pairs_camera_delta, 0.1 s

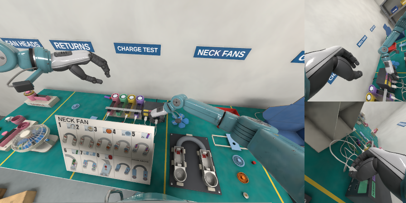R 26 129 649, -3 67 74, -99 -11 6, 12, tips 16 33 124, 22 60 125, 4 60 125. L -183 -89 375, 41 40 82, -71 71 1, 21, tips 15 -29 124, 21 -65 126, 4 -65 125. Base. Head 0 46. Camera 608, 0 -70 -72

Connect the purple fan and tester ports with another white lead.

R: position x=+0 y=-3 z=+3 rotation rx=+0.0 ry=-0.3 rz=-1.1 grip=-12 thumb thumb_x=+1 thumb_y=+16 thumb_z=-5 index index_x=-1 index_y=-10 index_z=-4 middle middle_x=+0 middle_y=-5 middle_z=-2 | L: position x=+0 y=+0 z=+0 thumb thumb_x=+0 thumb_y=+0 thumb_z=+0 index index_x=+0 index_y=+0 index_z=+0 middle middle_x=+0 middle_y=+0 middle_z=+0 | head pan=+0.0 tilt=-0.1
